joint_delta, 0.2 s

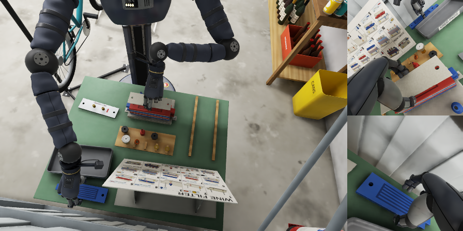R joints 74 25 -112 37 68 -34 59, 735 -341 829, 0 0 -100, 93 -38 0, 63, tips 15 8 125, 24 85 125, 7 86 125, -10 40 66, -21 39 59. L joints 53 25 -79 121 24 -87 66, 431 -9 940, 0 0 -100, -93 36 0, 50, tips 15 -14 124, 24 -79 125, 7 -79 125, -10 -42 56, -22 -42 51. Torso joints 765. Camera 892 -66 1751, -41 16 -90, 21 97 8

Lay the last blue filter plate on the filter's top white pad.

R500500500500500500500501t500499500i500501500m500500500r500500499l500500500 L499500500499499502500485t502469493i498516497m499516496r500500500l501500500
